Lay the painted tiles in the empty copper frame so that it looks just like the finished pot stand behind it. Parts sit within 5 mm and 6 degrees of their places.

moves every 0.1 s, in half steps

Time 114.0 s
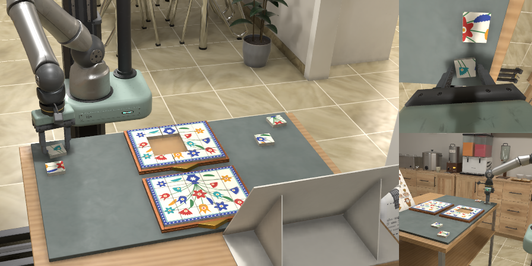C533 R405761630499600500411499454058e368666705

R500502500500500500480e497502499
Re500498500
hold
hold
R500498500
R500490500
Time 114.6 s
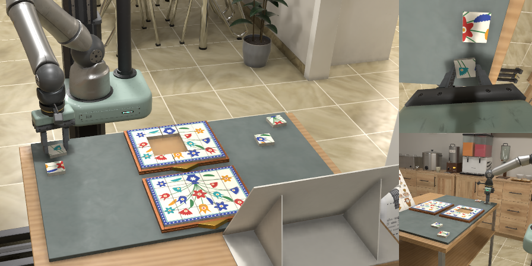C533 R405761630499600500411499454048e368666704

R503478501
R514468504500492500500
R530462506500482500500
R559472511502468499500
R586486516502452499500
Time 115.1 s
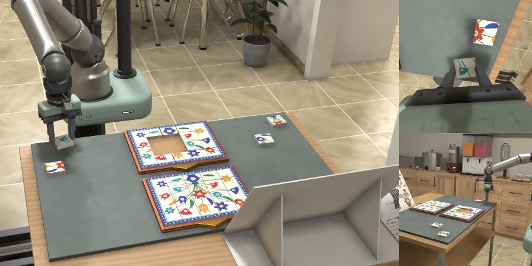C533 R412753631500600500419500442048e371664706

R605494520500442500500e520508472
R610498523500440500500e521514465
R612500522500438500500e528516458
R612500522499438498500e533518454
R612502524499438498500e538522451
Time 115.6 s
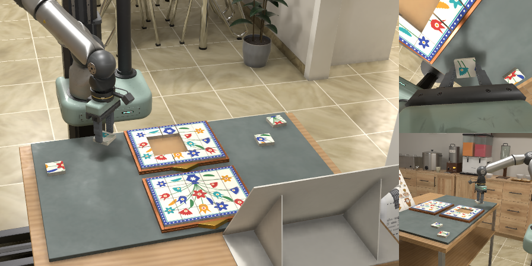C533 R442752637500600500464500407048e378667695

R612502522500438500500e545526448
R612504522500438500500e553528447
R607508521500442500500e556530448
R591510519500450500500
R570510513500460500500
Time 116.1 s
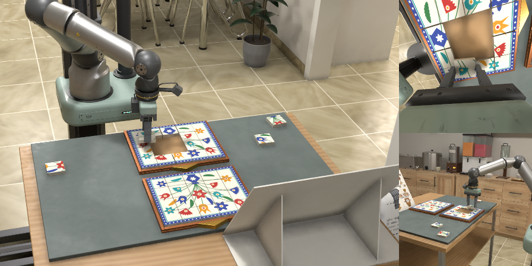C533 R472754643499600500520500402048e393675682

R541508507499478498500
R517506505499492498500
R503502501
hold
hold
hold
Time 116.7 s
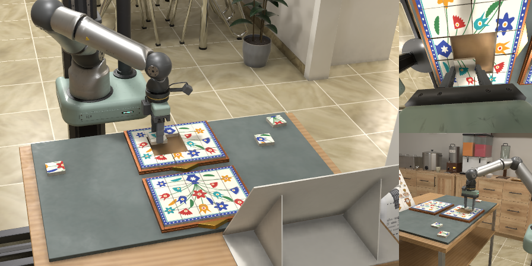C533 R477756644500600499530499405048e396677679

R500502500
R500504500
R498508501
R498510501
R498510501
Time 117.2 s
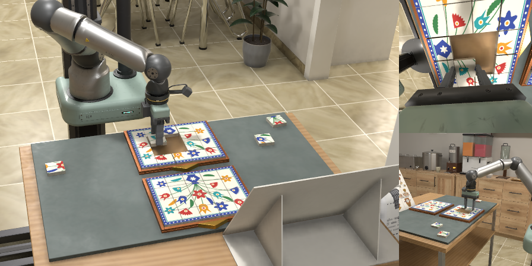C533 R477757644500600499530499405048e396677679

R497508503
R495506504
hold
hold
R500500500501498502510
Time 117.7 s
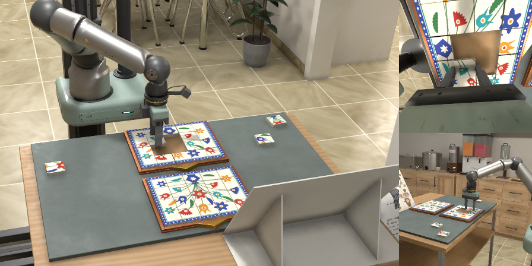C533 R476759644500600499530499405048e395677679

hold
R500500500500500500500
R500500500
hold
R500496500
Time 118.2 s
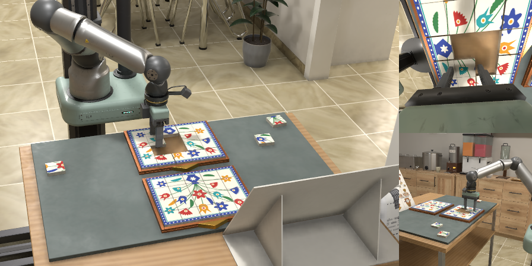C533 R476759644500600500530500405058e396677679

R501492502
R513486506
R527482512e518500496
R559486524500498500500e541504490
R591492536500496500500e570508488
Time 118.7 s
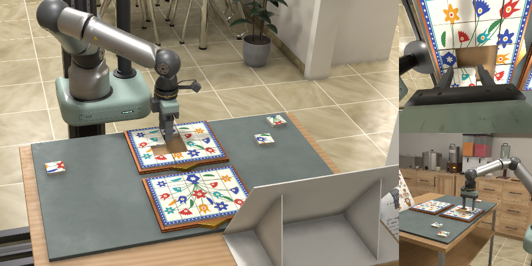C533 R486755648500600500532500405058e400677678

R614496547500496500500e591510487
R620500551500496500500e600514490
R622502552500496500500e606520494
R625502553500496500500e608526500
R625500553e611528507
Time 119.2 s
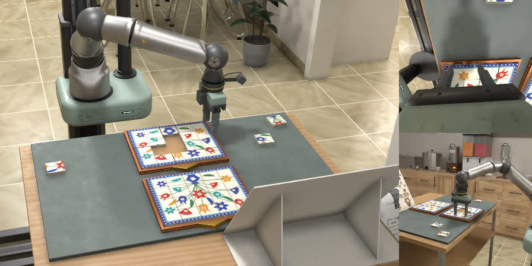C533 R520755663499600500535500406058e429682676

R625500553499496498500e612532516
R622500552499496498500e612536524
R622500552500496500500e616542533
R622504550500496500500e620548545
R622508550499496498500e618554558
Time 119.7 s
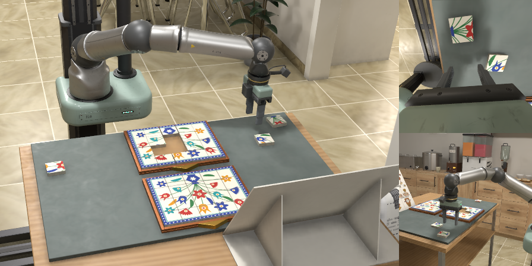C533 R554755677499600500538501408058e461693684

R607508545499496498500e605554563
R585508536e587548560
R552506520
R522506509
hold
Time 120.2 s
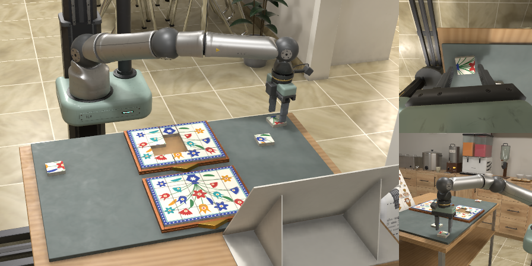C533 R570757684500600500540500408058e481704697

R502500499
R501498497500498500500
R500500500
hold
R500508500
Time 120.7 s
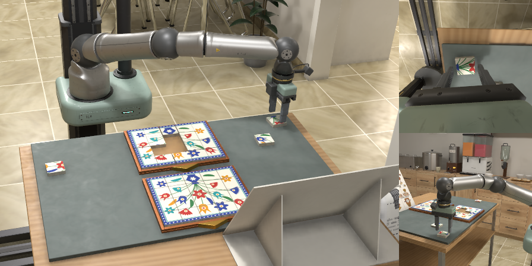C533 R571757684500600500540500409058e482704697

R500520500
R499522498
R499514498
R500506500
R500502500500500500480
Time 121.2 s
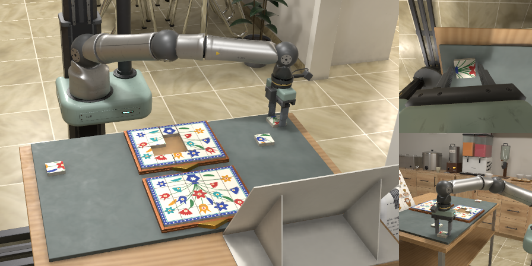C533 R571761684500600500540500409058e481705696

R500500500
hold
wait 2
R500492500
R498480501
R490468495
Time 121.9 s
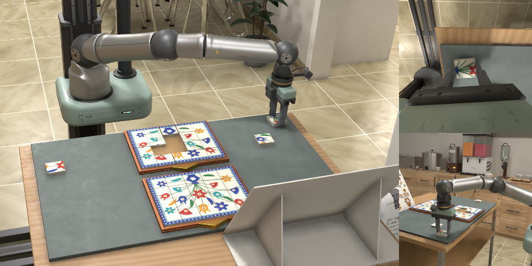C533 R570759684500600500540500409048e481705697

R477462489500502500500
R447470476
R420482465500502500500e415452441
R402490456500504500500e399454436
R397496454500504500500e396456446
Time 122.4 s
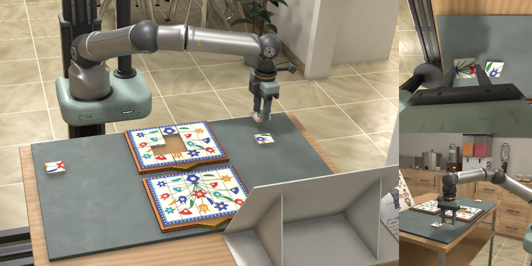C533 R554753676500600499538499408048e464693686

R392500453500504500500e395458456
R392500451503504501500e397462466
R392498453503504501500e400468476
R392500453501504502500e402472482
R392500453501504502500e404474487
